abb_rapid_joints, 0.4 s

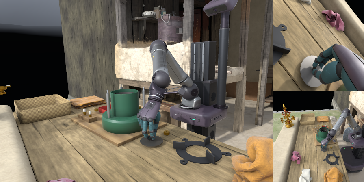R joints 21 38 57 95 -65 36 48, 600 187 32, 1 -1 -100, 96 27 0, 5, tips 16 35 124, 24 53 125, 5 57 126, -10 43 56, -22 42 51. Torso joints 440. Base. Camera 1095 676 347, -64 -74 -19, -75 66 -4
MoveAbsJ [21.4,38.4,56.7,94.6,-64.5,36.5,48.0], vmax, fine, tool0;
g_MoveTo 4.9;
Set_thumb [15.7,35.4,123.7];
Set_index [23.8,53.4,124.8];
Set_middle [4.5,57.3,125.6];
Set_ring [-10.3,42.8,55.8];
Set_little [-21.9,41.8,50.8];
Set_torso [440.5];
Set_base [0.0,0.0,0.0];

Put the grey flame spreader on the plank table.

MoveAbsJ [26.3,44.1,66.3,94.5,-73.2,42.6,51.5], vmax, fine, tool0;
g_MoveTo 7.4;
Set_thumb [15.7,33.1,123.8];
Set_index [23.9,55.5,124.8];
Set_middle [4.7,59.4,125.7];
Set_ring [-10.4,43.0,55.5];
Set_little [-21.5,41.8,50.9];
Set_base [-0.1,0.0,0.0];
